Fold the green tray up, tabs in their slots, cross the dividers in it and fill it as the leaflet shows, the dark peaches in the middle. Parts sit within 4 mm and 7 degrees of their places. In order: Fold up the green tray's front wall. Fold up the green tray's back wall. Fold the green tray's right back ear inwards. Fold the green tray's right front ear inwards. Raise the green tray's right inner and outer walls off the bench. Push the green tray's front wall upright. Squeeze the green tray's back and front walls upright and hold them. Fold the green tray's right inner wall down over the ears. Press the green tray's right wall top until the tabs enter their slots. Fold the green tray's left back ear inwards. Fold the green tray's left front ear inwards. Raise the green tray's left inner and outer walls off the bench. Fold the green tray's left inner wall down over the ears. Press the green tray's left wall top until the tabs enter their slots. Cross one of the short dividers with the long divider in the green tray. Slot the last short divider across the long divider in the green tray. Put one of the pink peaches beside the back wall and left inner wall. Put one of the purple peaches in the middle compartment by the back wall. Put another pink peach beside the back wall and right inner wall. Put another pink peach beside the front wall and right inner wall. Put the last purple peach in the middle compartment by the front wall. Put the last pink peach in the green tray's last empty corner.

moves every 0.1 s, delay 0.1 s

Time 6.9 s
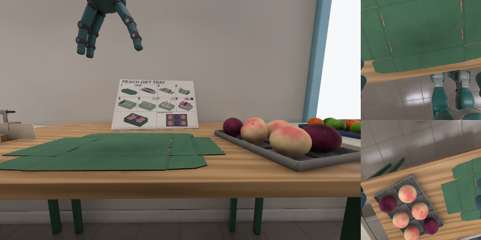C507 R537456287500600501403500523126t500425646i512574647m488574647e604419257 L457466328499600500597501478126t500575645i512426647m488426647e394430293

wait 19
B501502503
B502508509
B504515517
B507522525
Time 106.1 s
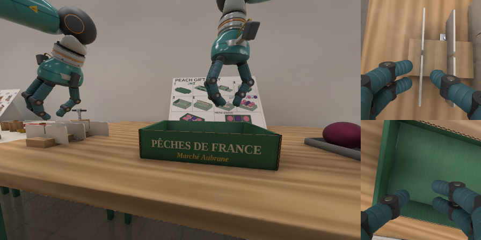C507 R527497324500600500401500487026t500478646i512520646m488521647e590439282 L411505334452587511523500597020t500520645i512482646m488482646e378445285

hold
L501509500
L501518500t500497499i500502500m500502500
L502522501t500499500i500499500m500499500
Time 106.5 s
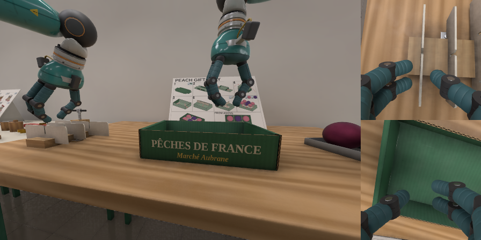C507 R527497324500600500401500487026t500478646i512520646m488521647e590439282 L411508334452587511523500597020t500520645i512482646m488482646e378445285

L502521501t500495498i500503499m500503499
L501516500t500498500i500503500m500503500e503499504
L500511500t500495498i500504499m500505499
L500506500t500486494i500511496m500511496
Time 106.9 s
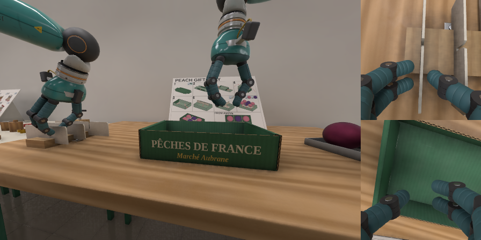C507 R527497324500600500401500487026t500478646i512520646m488521647e590440282 L412516334452587511523500597014t500516644i512485646m488485646e379446287

Lt500499500i500501500m500501500
Lt500493498i500506498m500506498
Lt500489495i500511496m500510496
Lt500480490i500517493m500517493
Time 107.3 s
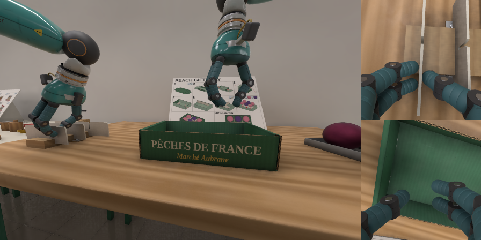C507 R527498324500600500401500487026t500478646i512520646m488521647e590440282 L412517334452587511523500597002t500509642i512490644m488490644e380446288

hold
hold
Lt500482490i500515493m500515493
Li500516493
hold
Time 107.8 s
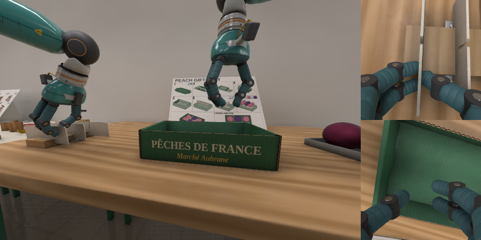C507 R527497324500600500401500487026t500478646i512520646m488521647e590440282 L412517334452587511522500597000t500507642i512492644m488493644e379446288

hold
R505497501496510505500 L500495500
R511495502492519509500 L501487500
R513495502490523511500 L505473500500500499500
R512495501490523511500 L511463500499500496500
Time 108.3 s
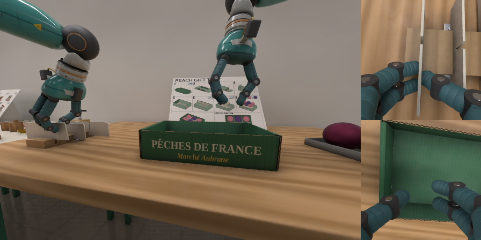C507 R530496324490599493401491506026t500478646i512520646m488521647e593441281 L412513334452587511523500597000t500507642i512492645m488493644e379446287

R512494501490523511500e517505491 L524465500498501490500
R512494501490522510500e517505490 L537473499496500485500
R513494502490523510500e518506489 L543477499496500482500
R513495502490523511500e519506488 L544478500496500482500
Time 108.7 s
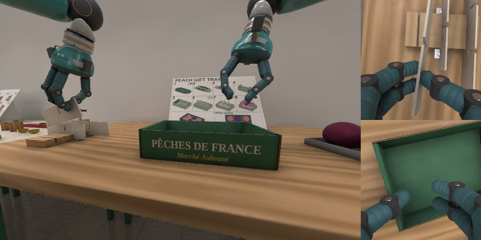C507 R535493325468593485414478547026t500478646i512520646m488521647e603444276 L427498333471595507523500597000t500506642i512492645m488492644e382441288

R512496501490522511500 L544479499496500482500
R512495501491522511500 L544479499496500481500i500517491m500516492
R513495501490523510500 L543480499496500481500e510492506
R512495500490523510500 L544480500496500482500e511490506
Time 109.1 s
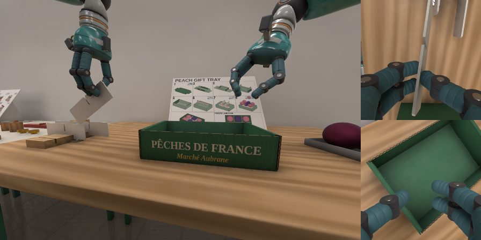C507 R539491325450585486436475573026t500478646i512520646m488521647e609447272 L445490333495600501523500597000t500506642i512492645m488492644e385439290

R512495500490522511500 L545482500496500481500
R512495501491522511500 L546486499496500481500
R512495501491523510500 L546490500495500480500
R511495500490523510500e517501476 L546492500495500479500
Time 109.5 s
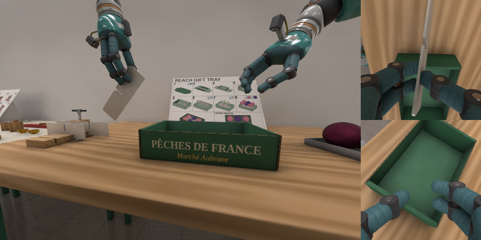C507 R544488326433574495470479593026t500478646i512520646m488521647e618450263 L466483332523597495523500597000t500506642i512492645m488492644e390436293

R511495500490522511500e515500477 L547495500496500478500
R511495500491522511500 L547497500496500478500
R512495499490523511500 L548497500496500479500
R511496499491521510500 L548497500496500479500e510507512
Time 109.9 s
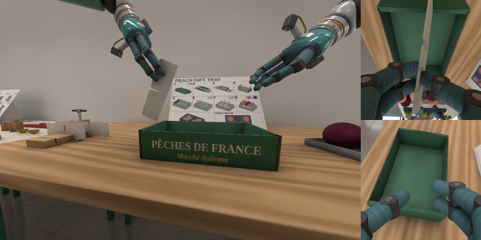C507 R550486326422561512511494599026t500478646i512520646m488521647e626451250 L491480331556582487522500597000t500506642i512492645m488492644e394439299

R506497500495513506500 L548498499495500478500e511509513
R502499500498504502500 L548498500495500478500
L548498500496500478500
L548499500496500479500
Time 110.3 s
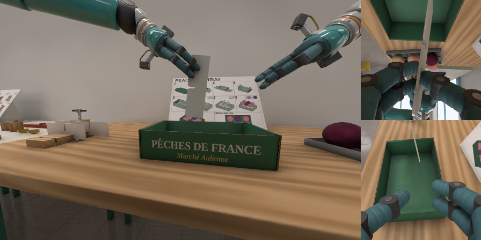C507 R552485326420557518523500597026t500478646i512520646m488521647e628451246 L510478331576562482523500597000t500506642i512492645m488492644e399442304

L549499499496500479500
L546499499496499480500
L528499500497499487500
hold
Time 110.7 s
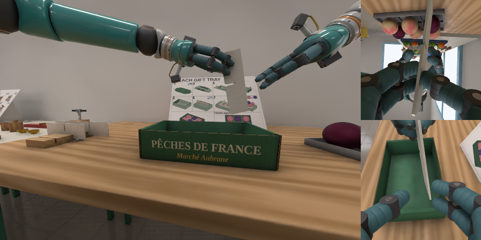C507 R552485326420557518522500597026t500478646i512520646m488521647e628451246 L531477330591535479522501598000t500506642i512492645m488492644e408454314

hold
hold
Lt500483491
hold
hold
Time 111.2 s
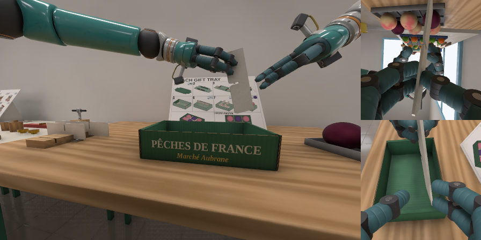C507 R552485326420557518522500597026t500478646i512520646m488521647e628451246 L531477330592534479522500598000t500506642i512492645m488492644e408455314

L500501499
hold
hold
hold
R495503504501495497500t500502499i500499500m500498499
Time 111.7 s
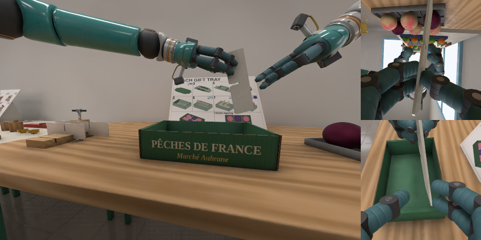C507 R552485326420557518522500597026t500478646i512520646m488521647e628451246 L531477330592534479522500598000t500506642i512492645m488492644e408455314

R490507509503491494500t500508498i500495499m500494499
R488508511503489494500t500503499i500499500m500498499
R488508509503490494500t500508498i500495499m500494499
R486510506502494496500t500502501i500497501m500497501
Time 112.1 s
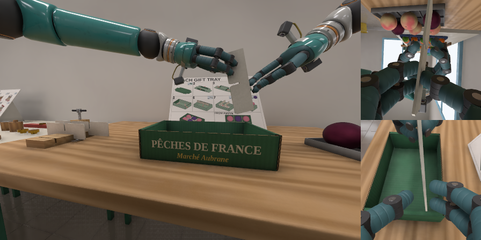C507 R547488330423564509507495600017t500483644i512518646m488517646e623452256 L531477330592534479522500598000t500506642i512492645m488492644e408455314

R485513503e493499511
R490509501t500505499i500495499m500496499e496499506
Rt500499501i500499500m500499500 Li500518490
R500500500
